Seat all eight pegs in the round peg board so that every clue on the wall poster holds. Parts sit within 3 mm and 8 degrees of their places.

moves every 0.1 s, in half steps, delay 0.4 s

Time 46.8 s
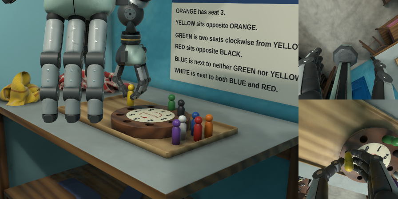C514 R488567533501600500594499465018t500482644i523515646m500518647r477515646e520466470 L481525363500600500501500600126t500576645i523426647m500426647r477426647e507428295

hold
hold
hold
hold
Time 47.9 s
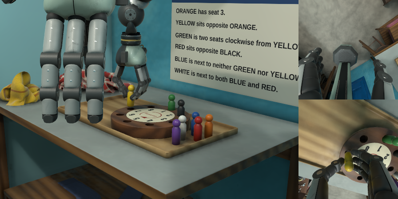C514 R488567533500600500594500465018t500482644i523515646m500518647r477515646e519466470 L481525362500600500501500600126t500576645i523426647m500426647r477426647e507428296

hold
R504504496
R504512496
R503514494
R503512497
R501512499
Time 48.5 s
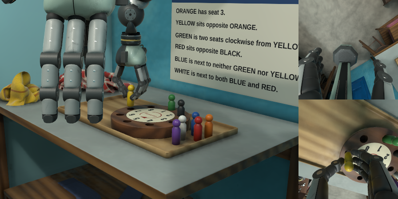C514 R488567533500600500594500465018t500482645i523515646m500518647r477515646e519466470 L481525362500600500501500600126t500576645i523426647m500426647r477426647e507428296

R503514497
R503512497
R503510497
R503504497
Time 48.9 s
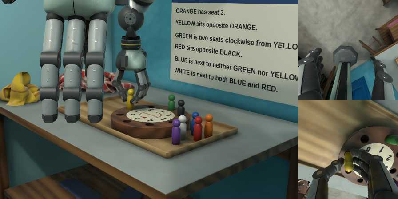C514 R488570533500600500594500465018t500482645i523515646m500518647r477515646e520468470 L481525362500600500501500600126t500576645i523426647m500426647r477426647e507428296

hold
hold
R503498497t500502499m500495498
R503500497t500501500m500498500
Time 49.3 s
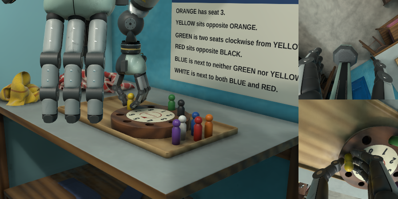C514 R488574533500600500594500465018t500482645i523515646m500518647r477515646e520471471 L481525362500600500501500600126t500576645i523426647m500426647r477426647e507428296

Rt500499500m500501500
Ri500501500r500501500
Rt500499500i500502500m500501500r500502500
Rt500499500m500501500
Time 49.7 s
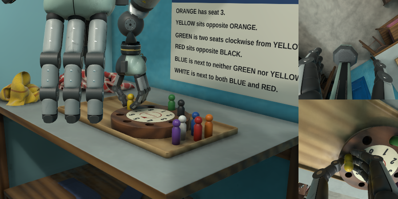C514 R488574533500600500594500465018t500482645i523515646m500517647r477515646e521471471 L481525362500600500501500600126t500576645i523426647m500426647r477426647e507428296

Rt500497500i500504500m500503500r500504500
Rt500493500i500507501m500507500r500507501
Rt500490500i500511501m500509500r500511501
R504478496t500489500i500512501m500510500r500512501
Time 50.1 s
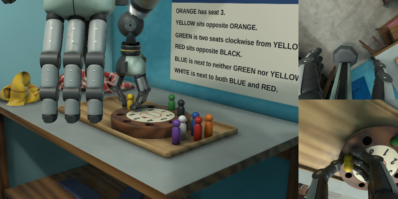C514 R488574533500600500594500465021t500481645i523516646m500519647r477516646e521471471 L481525362500600500501500600126t500576645i523426647m500426647r477426647e507428296

R504454493
R512436478500504500500
R525428461500510500500
R537444439500514500500
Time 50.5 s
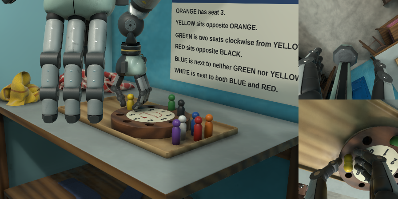C514 R488574533500600500594500465034t500474645i523524646m500526647r477524646e521471471 L481525362500600500501500600126t500576645i523426647m500426647r477426647e507428296

R546468423500514500500e457454420
R552488414500512500500e461466418
R554500414500512497500e469480425
R554506414500514497500
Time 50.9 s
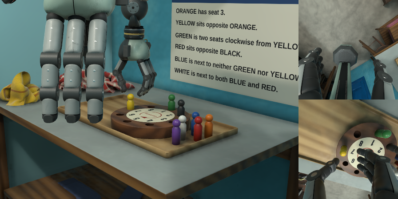C514 R491561527499600500592501460046t500468645i523530647m500531647r477530647e515460463 L481525362500600500501500600126t500576645i523426647m500426647r477426647e507428295

R552506414499514499500
R552508414499512499500
R552512414499512499500
R548514422500514500500
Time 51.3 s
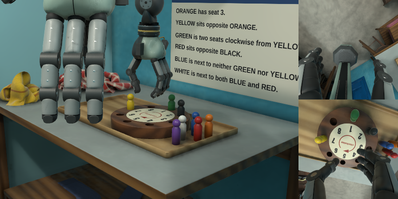C514 R502559509500600501587501451046t500468645i523531647m500531647r477531647e506452445 L481525362500600500501500600126t500576645i523426647m500426647r477426647e507428296

R544514429500514500500
R534512445499512499500
R521510465499512499500
R511506483500508500500
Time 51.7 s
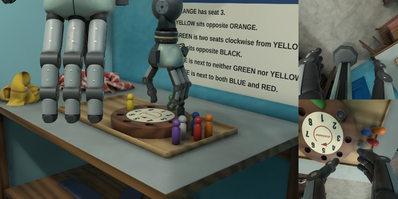C514 R513561490500600500582501443046t500468645i523531647m500531647r477531647e502450430 L481525362500600500501500600126t500576645i523426647m500426647r477426647e507428296

R507502493500504500500
hold
R501498499
hold
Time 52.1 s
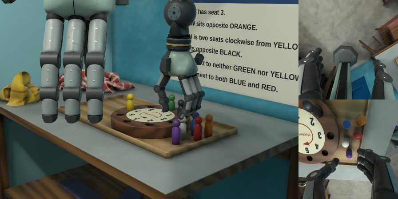C514 R519564480500600500576500435046t500468645i523531647m500531647r477531647e500451422 L481525362500600500501500600126t500576645i523426647m500426647r477426647e507428296

hold
hold
R501498501
hold
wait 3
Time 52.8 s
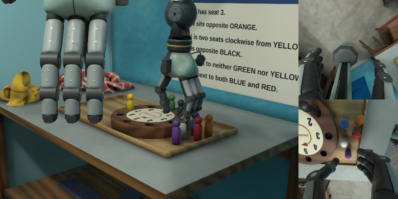C514 R519564480500600500576500435046t500468645i523531647m500531647r477531647e500451421 L481525362500600500501500600126t500576645i523426647m500426647r477426647e507428296

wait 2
R501512499t500503500i500496500m500495499r500496500
R501530499t500507500i500493500m500492499r500493500
R501544499t500510500i500490500m500489500r500490500e498528517
R501548499t500512500i500488500m500488500r500488500e498532517
R501536499t500501500i500499500m500499500r500499500
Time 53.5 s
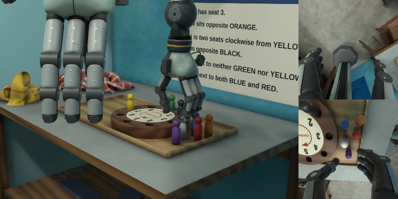C514 R519565480500600500576500435046t500468645i523531647m500531647r477531647e500451422 L481525362500600500501500600126t500576645i523426647m500426647r477426647e507428296

R503522497t500505499i500497499m500498499r500497499
R501508496t500502500i500498500m500498500r500498500
R503502497t500505500i500495500m500495500r500495500
Rt500504500
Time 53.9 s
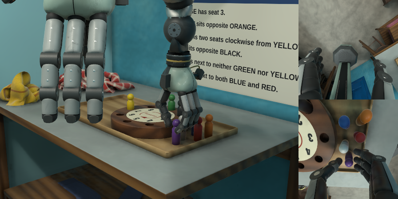C514 R519575481500600500576500435025t500477645i523520647m500520647r477520647e500457424 L481525362500600500501500600126t500576645i523426647m500426647r477426647e507428296

Rt500502500i500499500m500499500r500499500
R503496500t500504498i500498499m500498499r500498499
R501492499
R501484499t500505499i500498499m500496499r500498499
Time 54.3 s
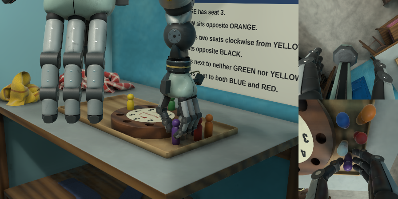C514 R519577480500600500576500435021t500480645i523518647m500518647r477518647e499459425 L481525362500600500501500600126t500576645i523426647m500426647r477426647e507428296

R501464499
R503442500500502500500t500503500
R500420506500512500500
R497410521500524500500i500499500m500494498r500499500
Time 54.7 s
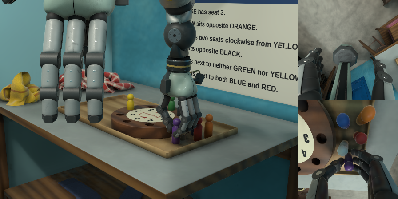C514 R519576480500600500576500435019t500482644i523516646m500518647r477516646e499459425 L481525362500600500501500600126t500576645i523426647m500426647r477426647e507428296

R488436554497530500500
R479472584497530500500
R475498602500530500500
R473508603500530500500
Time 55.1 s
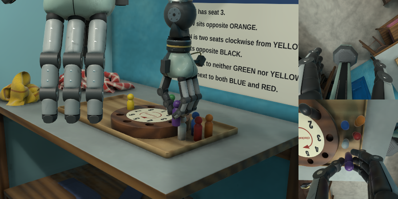C514 R518562482500600501571501430018t500483645i523515646m500519647r477515646e500451423 L481525362500600500501500600126t500576645i523426647m500426647r477426647e507428296

R476510600500530500500e529512589
R476510597501530501500e536514590
R476514597501530501500
R477518596501530501500
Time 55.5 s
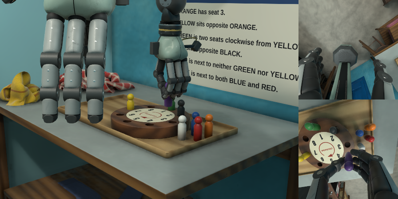C514 R513557501500600500553500415018t500482645i523514646m500518647r477514646e504446435 L481525363500600500501500600126t500576645i523426647m500426647r477426647e507428296

R477520590501530501500
R481520577501528501500
R487518553501518501500
R493514531
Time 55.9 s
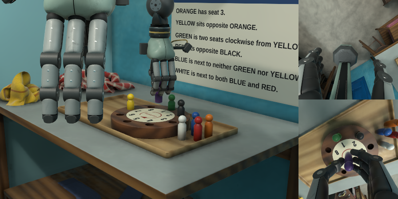C514 R508561523501600499532499405018t500482645i523514646m500518647r477514646e512449456 L481525362500600500501500600126t500576645i523426647m500426647r477426647e507428296

R498506511
hold
hold
R503498497
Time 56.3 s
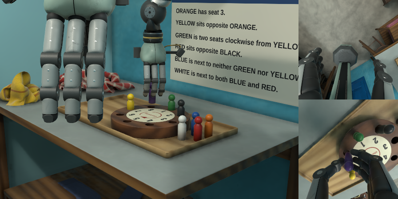C514 R504565538501600499516499401018t500482645i523514646m500518647r477514646e523457472 L481525363500600500501500600126t500576645i523426647m500426647r477426647e507428295

hold
hold
hold
hold
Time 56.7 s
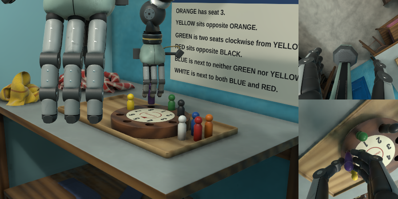C514 R503567539500600500516500401018t500482645i523514646m500518647r477514646e524459474 L481525362500600500501500600126t500576645i523426647m500426647r477426647e507428295

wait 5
R501504496
R501512496
R501514496
R503512497
R501514499
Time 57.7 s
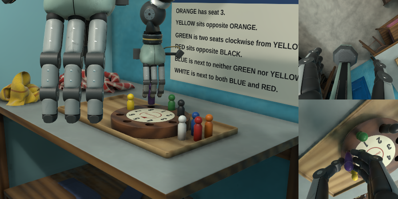C514 R503567539500600500516500401018t500482645i523514646m500518647r477514646e524459474 L481525362500600500501500600126t500576645i523426647m500426647r477426647e507428296

R501516499
R503514497
R503508497
R501502499
